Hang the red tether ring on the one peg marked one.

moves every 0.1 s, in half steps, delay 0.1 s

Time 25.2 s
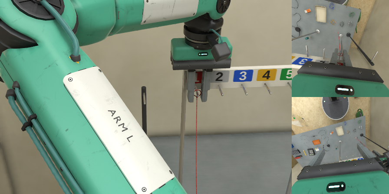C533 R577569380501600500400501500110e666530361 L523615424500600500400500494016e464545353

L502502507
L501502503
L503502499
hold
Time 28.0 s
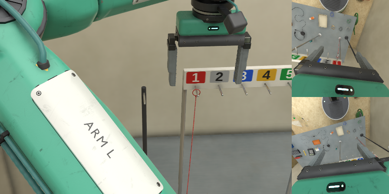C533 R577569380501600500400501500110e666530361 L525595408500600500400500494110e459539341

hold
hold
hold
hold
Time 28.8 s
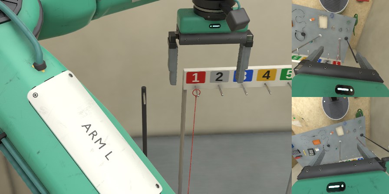C533 R577569380501600500400501500110e666530361 L525594406500600500400500494110e458538340

hold
hold
hold
hold
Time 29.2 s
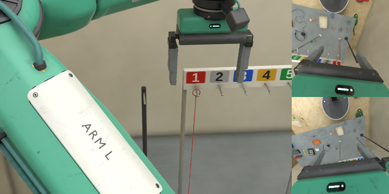C533 R577569380501600500400501500110e666530361 L525594407500600500400500494110e458538340

hold
hold
hold
hold
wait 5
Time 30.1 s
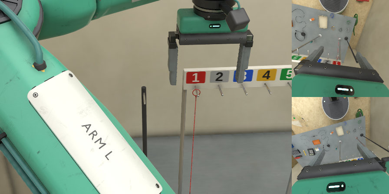C533 R577569380501600500400501500110e666530361 L525594407500600500400500494110e458538340

done
